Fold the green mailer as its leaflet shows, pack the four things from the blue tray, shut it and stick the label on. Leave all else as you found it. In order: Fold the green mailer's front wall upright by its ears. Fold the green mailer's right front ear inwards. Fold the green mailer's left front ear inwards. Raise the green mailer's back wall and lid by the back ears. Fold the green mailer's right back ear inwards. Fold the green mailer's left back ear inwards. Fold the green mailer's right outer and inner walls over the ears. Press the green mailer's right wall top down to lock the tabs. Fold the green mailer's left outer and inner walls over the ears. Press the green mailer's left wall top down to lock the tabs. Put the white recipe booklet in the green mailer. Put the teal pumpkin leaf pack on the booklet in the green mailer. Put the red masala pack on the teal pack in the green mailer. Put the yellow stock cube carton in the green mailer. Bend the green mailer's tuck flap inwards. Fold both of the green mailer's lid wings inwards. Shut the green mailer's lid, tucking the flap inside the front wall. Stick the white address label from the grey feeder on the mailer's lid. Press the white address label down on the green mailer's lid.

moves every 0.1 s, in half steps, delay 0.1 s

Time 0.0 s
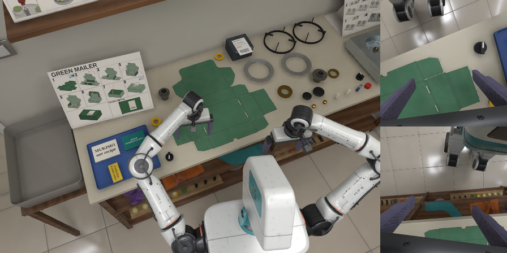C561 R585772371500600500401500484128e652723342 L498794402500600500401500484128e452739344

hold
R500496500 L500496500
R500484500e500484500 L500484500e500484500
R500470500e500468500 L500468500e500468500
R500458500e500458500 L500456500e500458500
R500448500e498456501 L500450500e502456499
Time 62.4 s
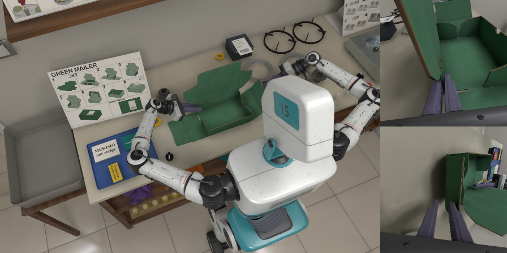C561 R583801469425564485437423488023e681755421 L506815450579553530535500406006e446763357

R434482459496470512526
R427500463498484507500
R430510468
R449512479499500498500
R468512487501500496500e485496511
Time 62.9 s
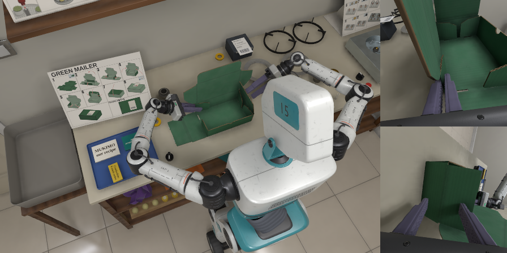C561 R564797458425558468447418478070e672758429 L506815451579553530535500406006e446763357

R474514492504500492500e485494511
R475518489505500490496e485494511 L499504503
R478522491504500488500
R482526491505500484494
R485530492508498478500
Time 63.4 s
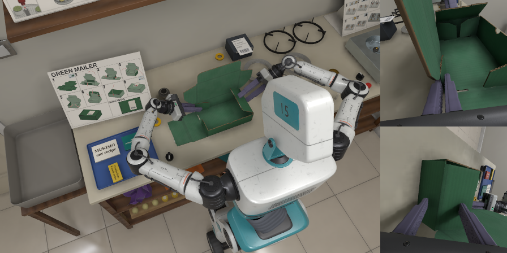C561 R557801455430565471440424475066e667757432 L506815451579553530536500407006e446763357

R492536494512498473490
R497538497514500466500
R497538499516500461490
R501534502516498459490
R500530500516498461490
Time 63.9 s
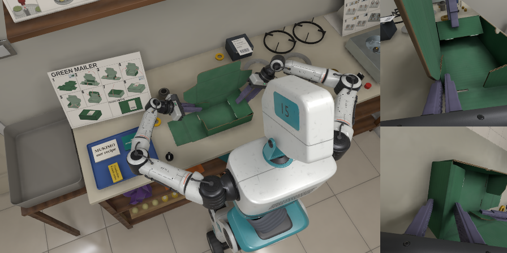C561 R556809455453586480421449467046e659752437 L506815451579553530536500407006e446763357

R503526501516500461494e437464521
R500522500515500463493
R503520501515500463500
R508518504513500464490
R513510506511500469480
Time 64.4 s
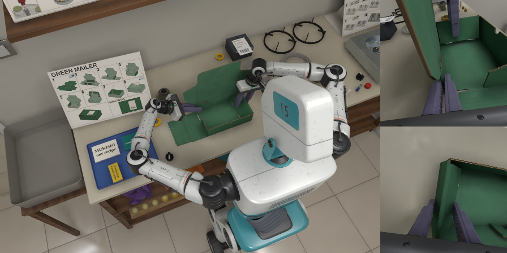C561 R557814455483598493409482462040e642743443 L506815451579553530536500407006e446763357

R513502506509500478472
R510498505
R510496505501498497490
R510494505501498497490
R505492503501500497490
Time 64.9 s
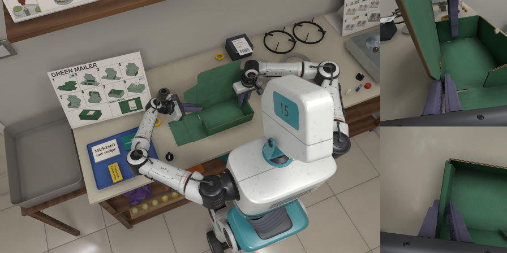C561 R559814456498600499408498461020e634740444 L507815451579553530536500407006e446763357

R503494501501500497491
R502496499501500497491
R502498499501500497492
R500498500499500498492
R500500500500500500493 L496506501501498502500
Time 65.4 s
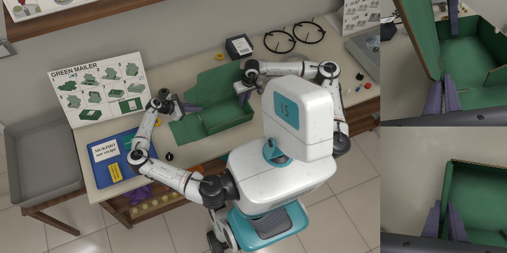C561 R560813456500600500408500462014e634739444 L507814451580552530536500407006e446763357

hold
hold
hold
hold
L500500500500500500500
R497500499500498500496
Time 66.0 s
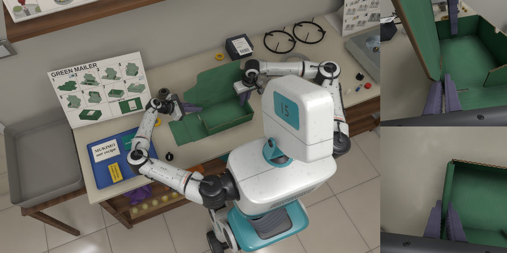C561 R560813456500600500408500462010e634740444 L507814451580553530536500407006e446763357

hold
hold
L500500500
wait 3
L501500502500500500540
L501500502500500500540
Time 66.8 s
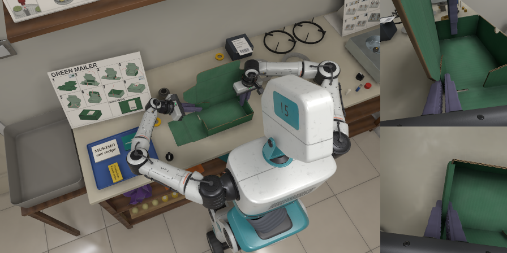C561 R560814456500600500408500461009e634739444 L506814451580553530536500407006e446763357

L502500499500500500540
L500500500500500500540
L498500501500500500531
hold
L500500500
